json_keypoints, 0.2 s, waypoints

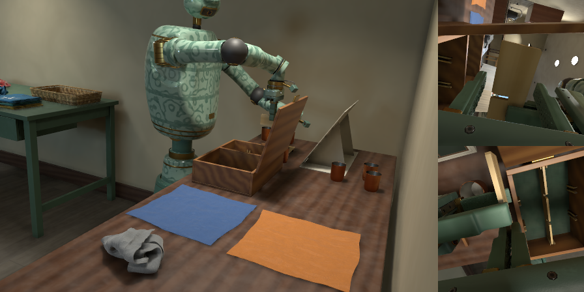R 444 -37 209, 0 0 -100, -5 -100 1, 4. L 480 -35 195, -3 -100 1, 0 1 100, 64. Base. Camera 846 -1551 516, -37 89 -28, 91 40 7
{"right": {"points": [443.9, -36.9, 329.0, 444.2, -25.6, 208.9, 443.0, -49.3, 209.0]}, "left": {"points": [484.1, 85.1, 194.1, 479.8, -34.5, 237.0, 480.0, -35.1, 153.0]}, "base": [0.0, 0.0, 0.000]}

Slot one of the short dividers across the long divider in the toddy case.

{"right": {"points": [440.9, -50.7, 327.5, 441.2, -41.4, 207.4, 440.2, -61.3, 207.5]}, "left": {"points": [484.1, 102.2, 194.6, 479.8, -17.4, 237.5, 479.9, -18.1, 153.5]}}
